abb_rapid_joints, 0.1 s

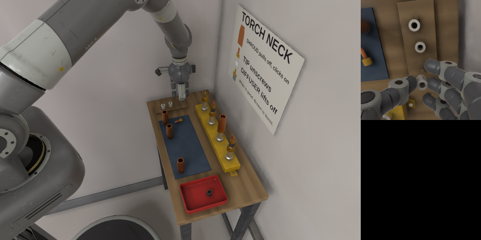R joints -1 62 18 81 -37 48 -35, 679 140 926, 0 -1 -100, 63 78 0, 13, tips 0 -17 175, 30 13 177, 0 19 179, -30 14 177. Torso joints 936. Base. Camera 126 -442 1611, 47 50 -73, 71 -71 -3
MoveAbsJ [-1.0,61.6,18.0,80.7,-37.2,48.5,-35.0], vmax, fine, tool0;
g_MoveTo 12.9;
Set_thumb [0.0,-17.4,175.1];
Set_index [30.3,13.5,177.2];
Set_middle [0.0,18.9,178.5];
Set_ring [-30.3,13.9,177.3];
Set_torso [936.2];
Set_base [0.0,0.0,0.0];

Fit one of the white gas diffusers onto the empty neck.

MoveAbsJ [1.9,57.7,18.8,81.7,-36.9,52.0,-39.2], vmax, fine, tool0;
g_MoveTo 0.3;
Set_thumb [0.0,-13.5,173.9];
Set_index [30.3,12.6,177.3];
Set_middle [0.0,12.0,176.3];
Set_ring [-30.3,14.2,177.3];
